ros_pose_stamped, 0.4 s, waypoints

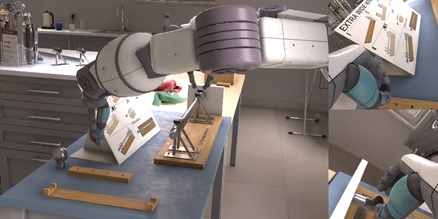R 718 -366 166, -7 0 -100, -99 -8 7, 29, tips 21 33 153, 34 82 155, 9 83 155. L 781 360 118, 5 -5 -100, -67 74 -7, 15, tips 22 -39 153, 34 -75 155, 9 -75 154. Base. Camera 93 1379 533, 40 -88 -26, -91 -42 3
right_pose: {position: {x: 0.7177, y: -0.3660, z: 0.1664}, orientation: {x: 0.734, y: -0.678, z: -0.026, w: 0.024}}
right_gripper: {position: 0.0293}
right_thumb: {thumb_x: 0.0212, thumb_y: 0.0331, thumb_z: 0.1531}
right_index: {index_x: 0.0340, index_y: 0.0823, index_z: 0.1547}
right_middle: {middle_x: 0.0094, middle_y: 0.0834, middle_z: 0.1548}
left_pose: {position: {x: 0.7808, y: 0.3604, z: 0.1179}, orientation: {x: -0.362, y: 0.932, z: -0.031, w: 0.015}}
left_gripper: {position: 0.0154}
left_thumb: {thumb_x: 0.0217, thumb_y: -0.0392, thumb_z: 0.1531}
left_index: {index_x: 0.0337, index_y: -0.0752, index_z: 0.1546}
left_middle: {middle_x: 0.0091, middle_y: -0.0748, middle_z: 0.1544}
base: {forward: 0.0000, left: 0.0000, turn_left: 0.000}

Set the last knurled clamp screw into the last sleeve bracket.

right_pose: {position: {x: 0.7185, y: -0.3658, z: 0.1659}, orientation: {x: 0.734, y: -0.678, z: -0.026, w: 0.024}}
right_gripper: {position: 0.0291}
right_thumb: {thumb_x: 0.0212, thumb_y: 0.0329, thumb_z: 0.1535}
right_index: {index_x: 0.0336, index_y: 0.0824, index_z: 0.1538}
right_middle: {middle_x: 0.0094, middle_y: 0.0835, middle_z: 0.1547}
left_pose: {position: {x: 0.7282, y: 0.3120, z: 0.1548}, orientation: {x: -0.559, y: 0.828, z: -0.031, w: 0.020}}
left_gripper: {position: 0.0004}
left_thumb: {thumb_x: 0.0225, thumb_y: -0.0460, thumb_z: 0.1513}
left_index: {index_x: 0.0328, index_y: -0.0721, index_z: 0.1540}
left_middle: {middle_x: 0.0089, middle_y: -0.0725, middle_z: 0.1540}
base: {forward: 0.0000, left: 0.0001, turn_left: 0.000}
